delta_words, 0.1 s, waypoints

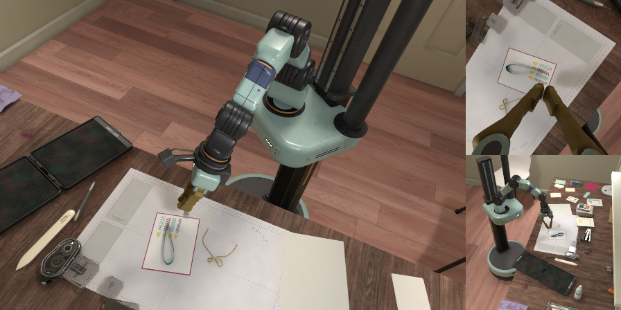R -19 629 395, -33 93 -17, -1 17 98, 1. Camera 700, 9 76 64, 99 -12 0

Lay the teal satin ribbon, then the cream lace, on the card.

R down 12 near 22 ccw 1 open 3
